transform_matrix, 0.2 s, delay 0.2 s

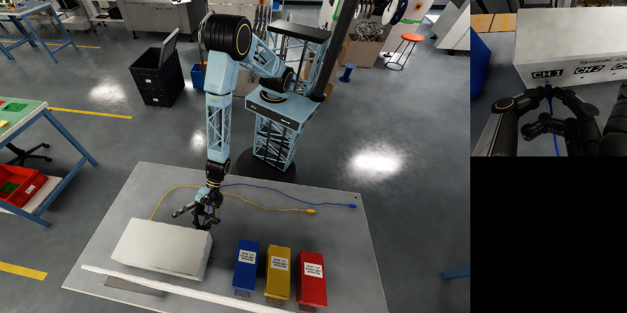R 809 131 863, 72 23 -66, 30 -95 0, 9, tips 0 -16 174, 30 126 156, 0 17 179, -30 -25 119. Base. Camera 946 438 1712, -48 -40 -78, -62 78 -2
matrix: 0.627 0.303 0.718 0.809 0.197 -0.953 0.230 0.131 0.754 -0.003 -0.657 0.863; gripper: 0.009; thumb: 0.000 -0.016 0.174; index: 0.030 0.126 0.156; middle: 0.000 0.017 0.179; ring: -0.030 -0.025 0.119
base: 0.000 0.000 0.000

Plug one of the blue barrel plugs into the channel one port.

matrix: 0.627 0.301 0.719 0.816 0.197 -0.954 0.228 0.135 0.754 -0.001 -0.657 0.863; gripper: 0.000; thumb: 0.000 -0.010 0.172; middle: 0.000 0.008 0.176
